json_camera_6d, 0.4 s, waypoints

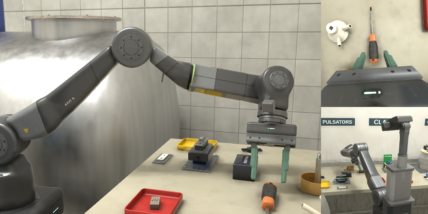R 249 159 872, -13 96 -23, -95 -5 31, 55. Camera 367, 0 -98 -18
{"arm": {"position": [0.249, 0.159, 0.872], "rotation": [-0.282, -0.262, -0.923, -0.951, -0.053, 0.306], "gripper": 0.055}}

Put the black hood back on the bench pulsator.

{"arm": {"position": [0.249, 0.157, 0.872], "rotation": [-0.282, -0.263, -0.923, -0.951, -0.054, 0.305], "gripper": 0.055}}
